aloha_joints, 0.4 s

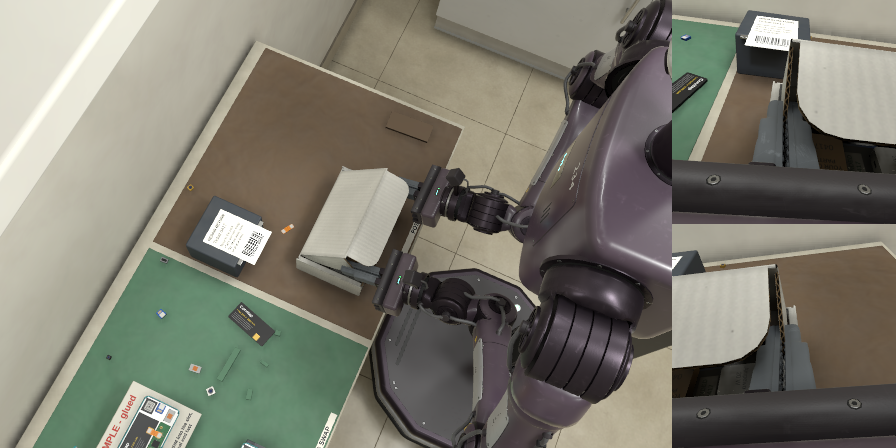R joints 3 27 -90 89 81 -17 31, 369 -98 111, 96 -2 -28, -2 -100 -2, 2. L joints -5 26 -79 90 75 -11 28, 370 98 110, 96 2 -28, 3 -100 3, 2. Torso joints 882. Base. Camera 296 472 1345, 10 -34 -94, -91 -41 5
[-0.082, 0.458, -1.379, 1.568, 1.309, -0.185, 0.497, 0.02, 0.050, 0.478, -1.566, 1.550, 1.418, -0.297, 0.543, 0.02, 0.882, 0.000, 0.000, 0.000]

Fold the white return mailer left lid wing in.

[-0.082, 0.457, -1.379, 1.568, 1.310, -0.185, 0.497, 0.00, 0.050, 0.479, -1.567, 1.547, 1.417, -0.288, 0.547, 0.14, 0.882, 0.000, 0.000, 0.000]
